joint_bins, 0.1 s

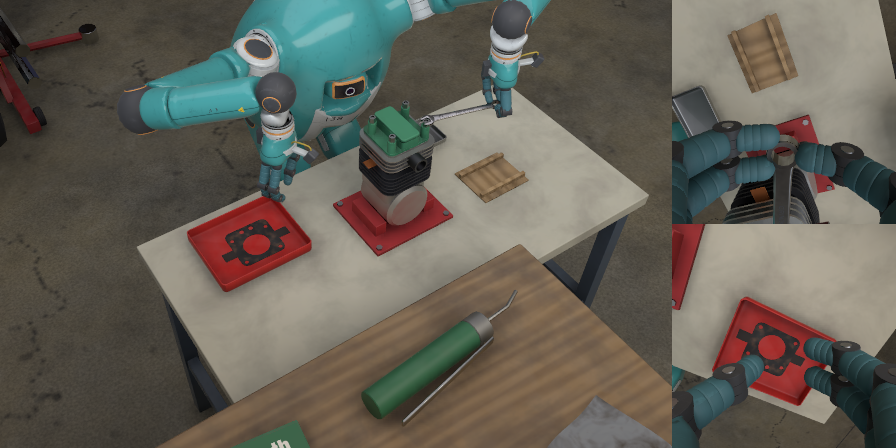R joints 106 101 -46 114 114 -109 107, 413 -353 275, 0 -1 -100, 48 -88 1, 28, tips 0 -23 145, 12 22 147, -12 22 147. L joints 144 59 -85 89 -62 106 38, 496 132 308, -8 10 -99, 90 -41 -11, 10, tips 0 15 128, 12 -11 130, -12 -13 131. Torso joints 343. Base. Camera 1367 -857 1374, -55 37 -75, 56 83 -1

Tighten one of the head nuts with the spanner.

128 128 128 128 128 128 128 56 128 128 128 128 128 128 128 128 128 127 123 129 121 125 130 116 0 128 128 128 128 128 128 128 128 128 128 128 128 128
